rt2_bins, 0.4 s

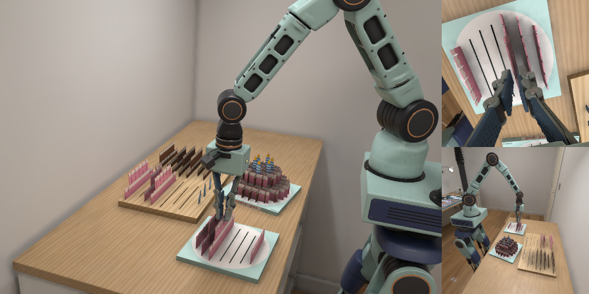R 430 179 105, 0 -1 -100, 100 -9 0, 10. Base. Camera 206 1111 669, 23 -90 -37, -96 -28 6

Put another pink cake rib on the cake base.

0 161 109 155 127 126 130 237 128 128 128
